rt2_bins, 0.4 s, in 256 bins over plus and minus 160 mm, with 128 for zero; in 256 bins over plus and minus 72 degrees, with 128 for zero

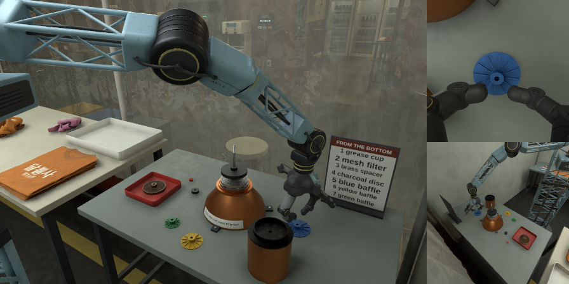R 427 -762 51, 1 0 -100, 69 -72 1, 26, tips 0 -26 158, 30 124 157, 0 23 160, -30 124 157. Camera -402 -689 693, 88 22 -42, 22 -97 -3

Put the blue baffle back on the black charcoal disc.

0 128 128 101 128 128 128 212 128 128 128 128 128 128 128 128 128 128 128 128
